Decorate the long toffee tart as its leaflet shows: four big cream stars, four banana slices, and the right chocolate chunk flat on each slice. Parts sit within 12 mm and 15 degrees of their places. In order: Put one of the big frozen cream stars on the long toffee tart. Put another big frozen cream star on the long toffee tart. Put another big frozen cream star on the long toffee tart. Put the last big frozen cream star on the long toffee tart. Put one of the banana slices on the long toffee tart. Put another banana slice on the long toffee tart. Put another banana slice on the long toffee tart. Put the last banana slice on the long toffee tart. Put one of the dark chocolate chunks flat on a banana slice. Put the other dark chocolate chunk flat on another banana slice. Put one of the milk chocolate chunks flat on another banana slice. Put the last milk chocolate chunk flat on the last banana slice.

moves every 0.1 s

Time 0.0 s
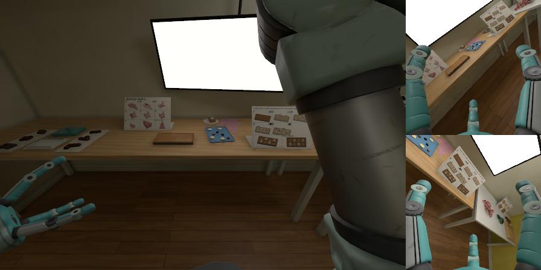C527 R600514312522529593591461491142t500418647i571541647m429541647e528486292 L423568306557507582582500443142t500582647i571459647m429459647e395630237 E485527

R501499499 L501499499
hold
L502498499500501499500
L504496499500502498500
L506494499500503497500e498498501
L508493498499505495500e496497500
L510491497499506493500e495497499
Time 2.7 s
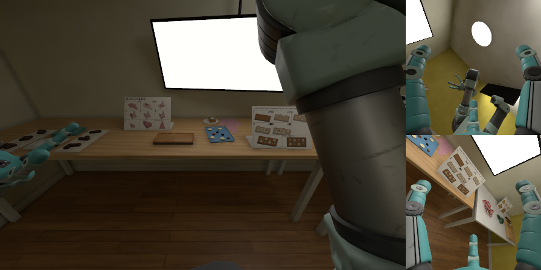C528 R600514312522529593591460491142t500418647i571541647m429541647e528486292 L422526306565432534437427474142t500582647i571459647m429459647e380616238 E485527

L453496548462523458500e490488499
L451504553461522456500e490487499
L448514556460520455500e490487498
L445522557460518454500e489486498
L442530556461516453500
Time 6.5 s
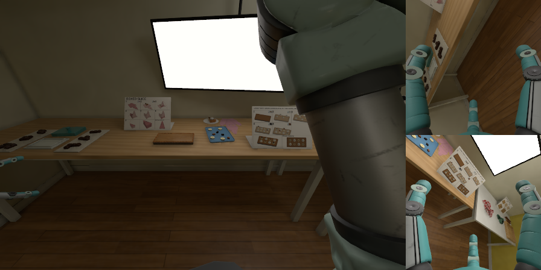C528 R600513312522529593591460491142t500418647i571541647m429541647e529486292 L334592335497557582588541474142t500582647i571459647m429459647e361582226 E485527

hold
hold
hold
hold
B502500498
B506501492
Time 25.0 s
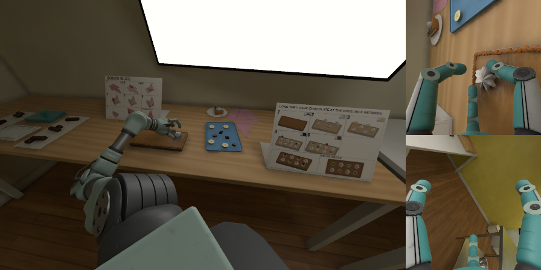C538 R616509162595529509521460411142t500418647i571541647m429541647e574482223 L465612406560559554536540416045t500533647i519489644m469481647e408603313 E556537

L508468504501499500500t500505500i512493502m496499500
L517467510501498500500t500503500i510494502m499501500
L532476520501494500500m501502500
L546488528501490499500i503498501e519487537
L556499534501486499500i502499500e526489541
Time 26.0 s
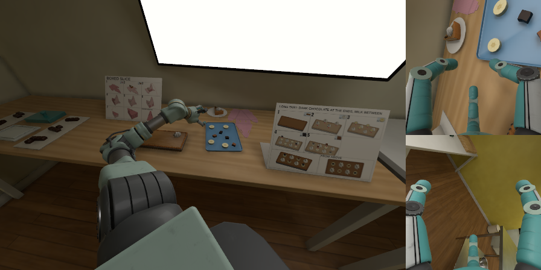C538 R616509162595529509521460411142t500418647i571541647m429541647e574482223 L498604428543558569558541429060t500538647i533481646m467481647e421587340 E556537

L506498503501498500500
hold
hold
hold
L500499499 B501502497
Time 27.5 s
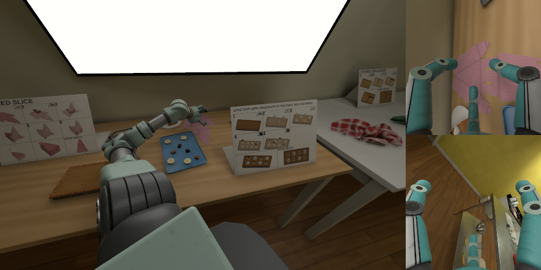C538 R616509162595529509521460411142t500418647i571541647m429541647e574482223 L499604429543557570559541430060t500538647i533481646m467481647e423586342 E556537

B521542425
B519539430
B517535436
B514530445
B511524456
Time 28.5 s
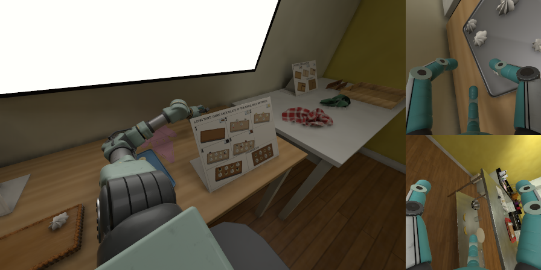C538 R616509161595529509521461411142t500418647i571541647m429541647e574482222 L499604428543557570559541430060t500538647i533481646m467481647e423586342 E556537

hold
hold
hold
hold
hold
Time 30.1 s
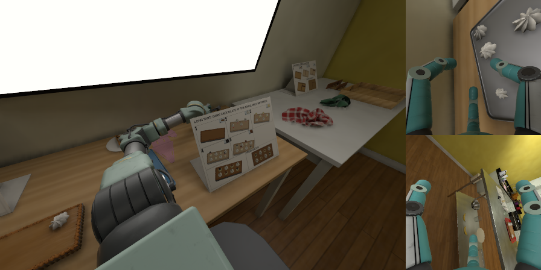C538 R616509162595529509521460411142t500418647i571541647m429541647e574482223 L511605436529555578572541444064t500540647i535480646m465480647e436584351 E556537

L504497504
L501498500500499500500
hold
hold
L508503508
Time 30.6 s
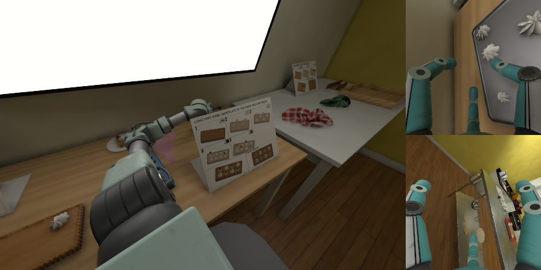C538 R616509162595529509521460411142t500418647i571541647m429541647e574482223 L512605437526556578573541446064t500540647i535480646m465480647e439584352 E556537

L517508518
L525512526
L528514528
L523517523
L517520516
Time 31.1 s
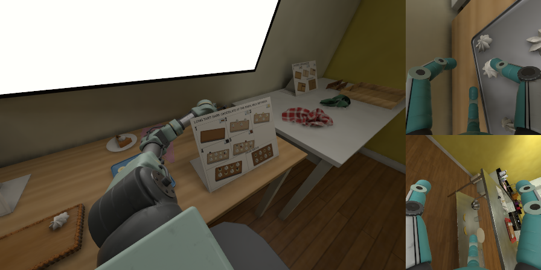C538 R616509162595529509521460411142t500418647i571541647m429541647e574482223 L519609446526557578573541446064t500540647i535480646m465480647e453591355 E556537

L509521508
L504519504
L501516501
L500512500
L500508499
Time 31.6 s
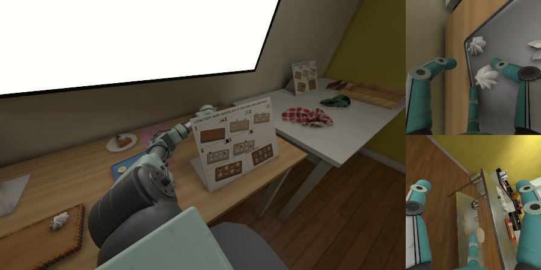C538 R616509161595529509521460411142t500418647i571541647m429541647e574482222 L523618449526556578573541446064t500540647i535480646m465480647e458595354 E556537

hold
hold
hold
hold
L499501498t500492500i493504500m508504500
L499503497t500488500i490506500m511506500
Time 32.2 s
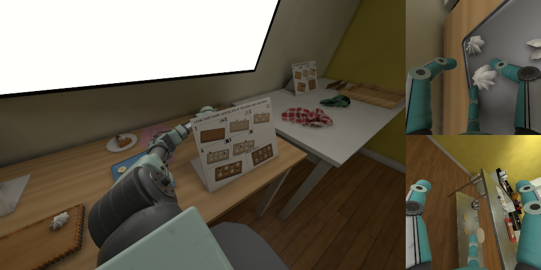C538 R616510162595529509521460411142t500418647i571541647m429541647e574482223 L523619450526556578573541446060t500537647i533481647m466481647e458596354 E556537

L499503497t500488500i490506500m511507500
Lt500500499i499500500m502502499
L499498498t500499498i498501498m506506496
L499493499t500497498i497502498m508508496
L500485499i496502498m506507497
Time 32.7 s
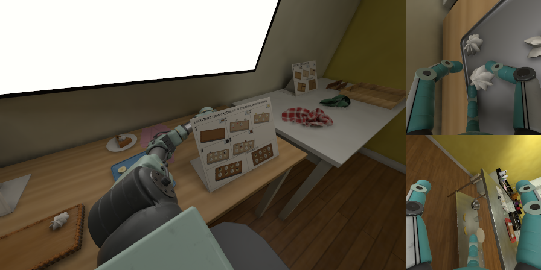C538 R616509162595529509521460411142t500418647i571541647m429541647e574482223 L523620449526556578573541446046t500531646i525485646m473482646e458596354 E556537

L500477499t500493499i495503499m507508498
L500468499i497502499
L498463499m506508498e499484508
L492460502
L486461506
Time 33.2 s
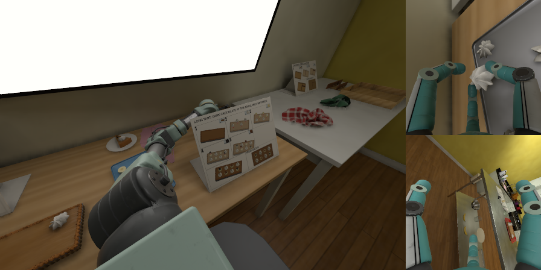C538 R616509161595529509521460411142t500418647i571541647m429541647e574482223 L522608449526556578573541446041t500531647i520488644m473483647e457591356 E556537

L488472505
L492483503
hold
hold
Lt500493498m505509497
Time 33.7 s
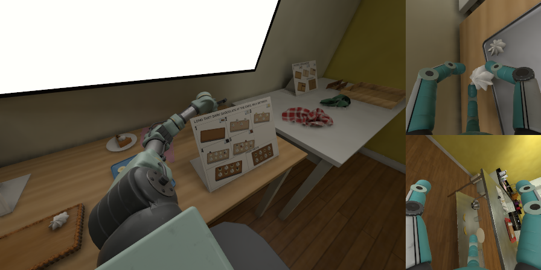C538 R616509161595529509521460411142t500418647i571541647m429541647e574482223 L519601451526556578573541446041t500531647i520488644m473483647e455587357 E556537

hold
B499498503
B497494511
B495487523
B492480536
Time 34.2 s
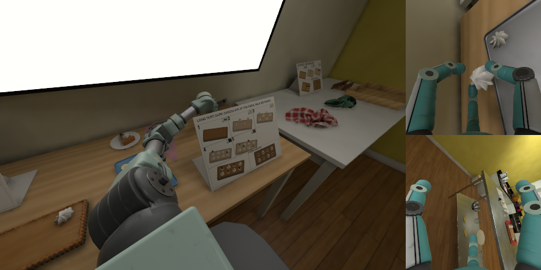C538 R616509161595529509521460411142t500418647i571541647m429541647e574481221 L519602451526557578573541446041t500531646i520489644m473483646e455587356 E556537

B490473548
B488467557
B486463565
B485460571
B484457576
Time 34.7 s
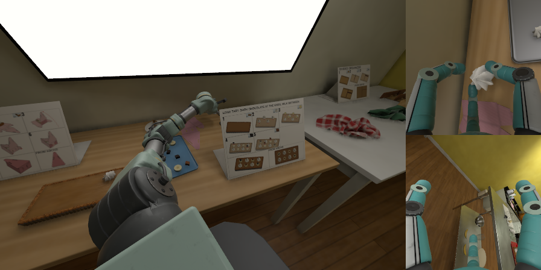C538 R616509161595529509521460411142t500418647i571541647m429541647e574481222 L519601451526556578573541446041t500531646i520489644m473483646e455587357 E556537

B484455578
B484455578
B485457576
Lm505509498 B485460572
B486463565
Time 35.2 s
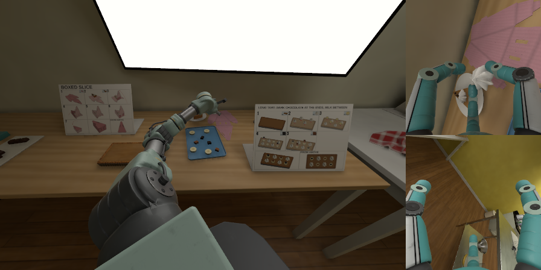C538 R616509162595529509521461411142t500418647i571541647m429541647e574482223 L519601451526556578573541446042t500531646i520489644m473483646e456587358 E556537

B488468557
B490474547
B492480536
B495486523
B498494511
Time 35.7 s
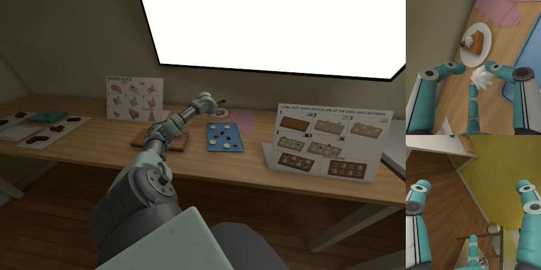C538 R616509162595529509521460411142t500418647i571541647m429541647e574482224 L519601452526556578573541446042t500531646i520489644m472484647e455587357 E556537

hold
hold
hold
L499496497500500500500
L500496497
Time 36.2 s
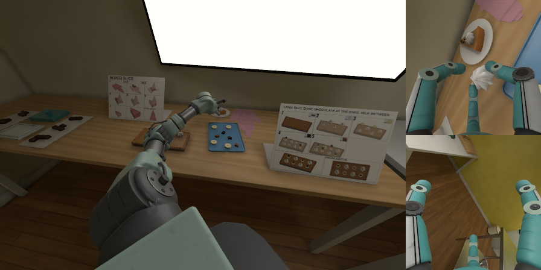C538 R616509161595529509521460411142t500418647i571541647m429541647e574482222 L519602451526557578573541446042t500531646i520489644m472484647e455587357 E556537

hold
hold
hold
hold
hold
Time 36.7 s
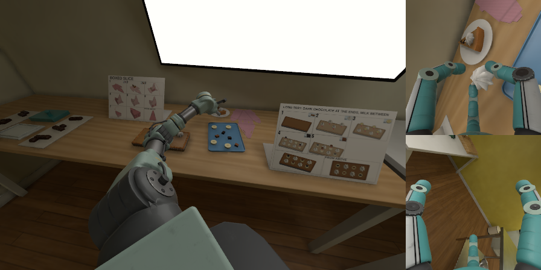C538 R616509161595529509521460411142t500418647i571541647m429541647e574482223 L519602451526557578573541446042t500531646i520489644m472484647e455587357 E556537

hold
L489497491501495500500
L478496482502491499500
L464495471504485499500
L455495464504482499500
L449494458505482499500
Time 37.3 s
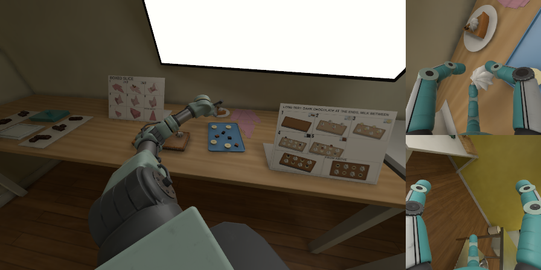C538 R616509161595529509521460411142t500418647i571541647m429541647e574482222 L509601444516554583580542457042t500531646i520489644m472484647e445587354 E556537

L448493454504484500500e457502480
L448493452503488500500e461517473
L447494451502491500500
L445495450500496500500
L444494449499500500500
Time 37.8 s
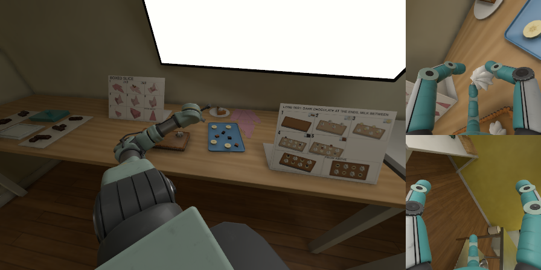C538 R616509162595529509521460411142t500418647i571541647m429541647e574482223 L488599425503550586586543472042t500531646i520489644m472484647e428593342 E556537

L443494449498505501500e462531447
L442494449497509501500e461527442
L441494449496513501500
L442494449495516501500
L443494451494517502500
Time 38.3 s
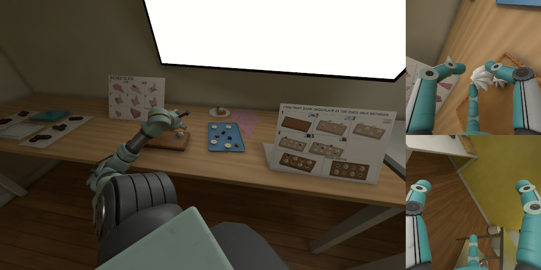C538 R616509162595529509521460411142t500418647i571541647m429541647e574482223 L465597404514554583581541459042t500531646i520489644m472484647e413605319 E556537

L446496454494517502500
L457505464496513502500
L471515476
L485516487
hold
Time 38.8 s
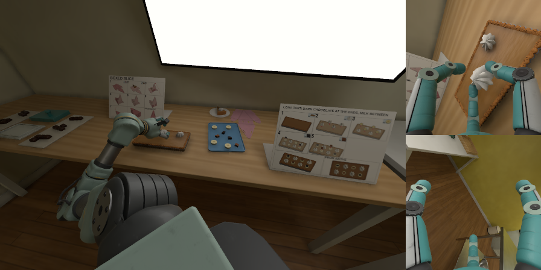C538 R616509162595529509521460411142t500418647i571541647m429541647e575482224 L450600392526559576572540444042t500531646i520489644m472484647e405608299 E556537

L498503497
L499500498
hold
hold
L500507504
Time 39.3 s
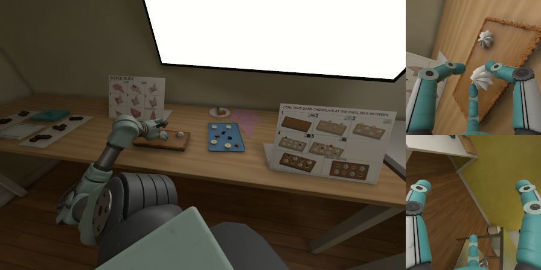C538 R616509162595529509521460411142t500418647i571541647m429541647e574482223 L449602391526559576572541444042t500531646i520489644m472484647e405609298 E556537

L501516509e513516501
L501523509
L501524506
L500520502
L500516500
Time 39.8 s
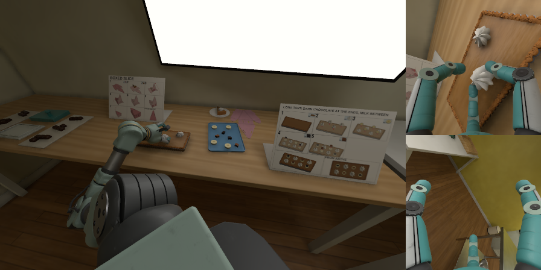C538 R616509162595529509521460411142t500418647i571541647m429541647e574482223 L450610394526559576572541444042t500531646i520489644m472484647e410615297 E556537

L499512498
L500509498
hold
L500502499
hold
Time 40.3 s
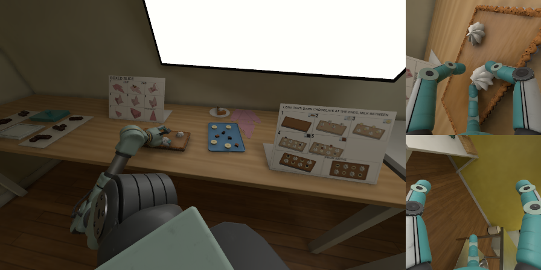C538 R616509162595529509521460411142t500418647i571541647m429541647e574482223 L450614394526559576572541444042t500531646i520489644m472484647e412618295 E556537

hold
hold
L499497499t500495498m505506498
L499496499t500498499m502502499
L500493499t500501500i501500500m499500500
L500489499t500502500i502499500m498499500
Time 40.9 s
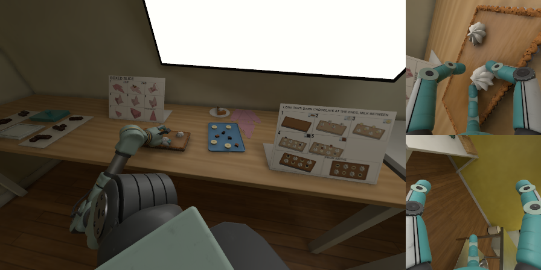C538 R616509162595529509521460411142t500418647i571541647m429541647e574482223 L449613394526559576572540444044t500532646i521489644m471482647e412618295 E556537

L500482499t500503500i503498500m497499500
L501474499t500504500i504497500m496498500
L507467503500501500500t500505500i508495502m496498500
L515465510500504499500t500503500i508495502m499499500
L527470520500510499500i507496502e498477539
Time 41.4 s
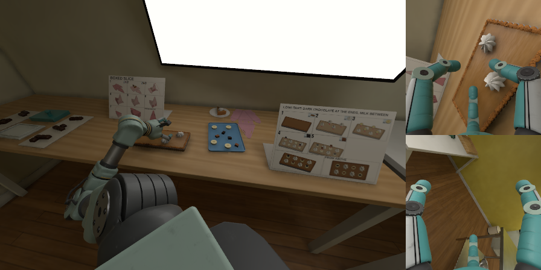C538 R616509162595529509521460411142t500418647i571541647m429541647e574482224 L452603396528559576571540442058t500538646i530483646m467480647e408610301 E556537

L538477529500516499500e507480545
L548484535501520500500
L552489538501522500500
L554494538501521500500
L555498537501521500500i501499500
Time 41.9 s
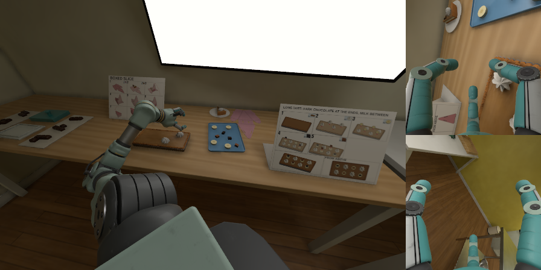C538 R616509162595529509521460411142t500418647i571541647m429541647e574482223 L473598410548559565552540425059t500538646i532482646m467480647e412602320 E556537

L556502535501520499500
L558505531501519499500e527484541
L561506523501519499500
L564504514501519499500
L566502505501520499500
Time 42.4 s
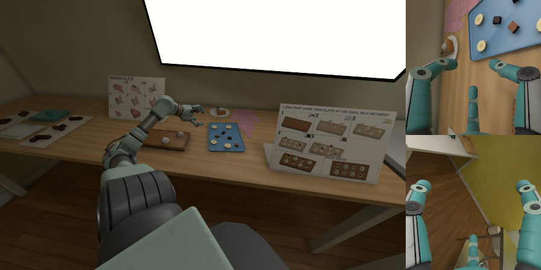C538 R616509162595529509521460411142t500418647i571541647m429541647e574482223 L496600421563558551532540414060t500538646i533481646m467480647e422594337 E556537

L567500499501520499500
L568499495501521499500
L564499494501520499500e532480529
L545498494501514500500e526489520
L524498496501508500500e516497510
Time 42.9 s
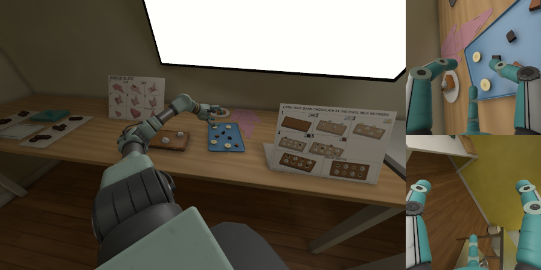C538 R616509162595529509521460411142t500418647i571541647m429541647e574482223 L523601419575558532507541409060t500538646i533481646m467480647e433585349 E556537

Le507499504
hold
hold
hold
B501502497
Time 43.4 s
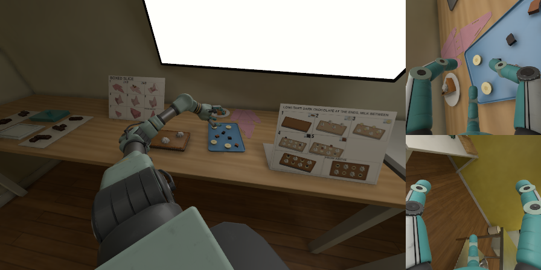C538 R616509162595529509521460411142t500418647i571541647m429541647e574482223 L525601419576557530505541409060t500538646i533481646m467480647e435585350 E556537

B504506488
B508512476
B512519464
B515525452
B519530442
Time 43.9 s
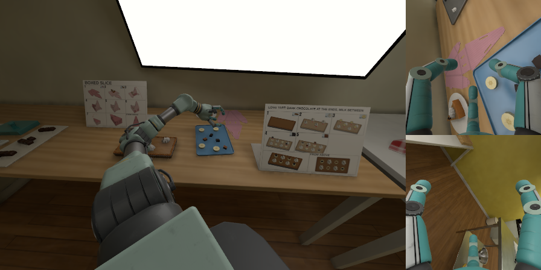C538 R616509162595529509521460411142t500418647i571541647m429541647e574482224 L525601420576557531505541409060t500538646i533481646m467480647e435585351 E556537

L499499499 B522534434
B525537428
B526538424
B527539422
L500498498500500500500 B527539423
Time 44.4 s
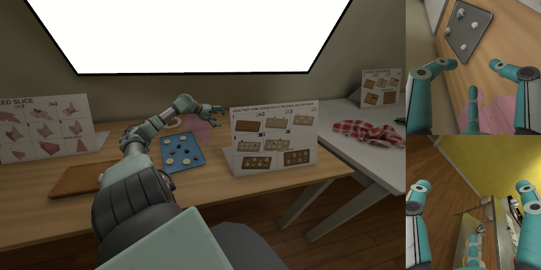C538 R616509162595529509521460411142t500418647i571541647m429541647e575482222 L525601419576557530505541409060t500538646i533481646m467480647e431585346 E556537

L500497498 B525537426
B523534431
B521531438
B518527447
B514522457
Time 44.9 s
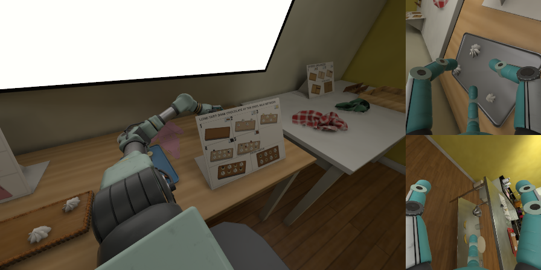C538 R616509161595529509521460411142t500418647i571541647m429541647e574482221 L525601419576557530505541409060t500538646i533481646m467480647e433584347 E556537

B510516469
B505509482
hold
hold
hold
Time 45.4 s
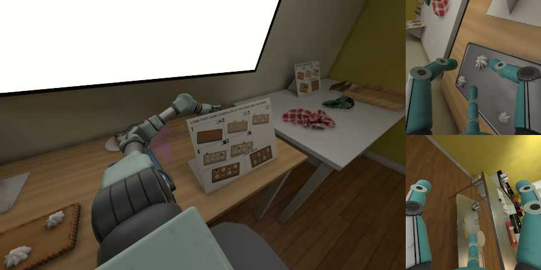C538 R616509161595529509521461410142t500418647i571541647m429541647e574481222 L525600419576557530505541409060t500538646i533481646m467480647e434584350 E556537

hold
hold
hold
hold
hold
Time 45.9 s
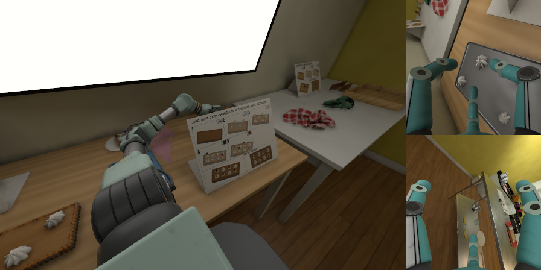C538 R616509161595529509521460411142t500418647i571541647m429541647e574482223 L525601419576557530505541409060t500538646i533481646m467480647e435585350 E556537

hold
hold
hold
L510505504500503500500t500503500i502499500m498499499
L520512509500506500500
L532518514500509500500t500502500m498499500
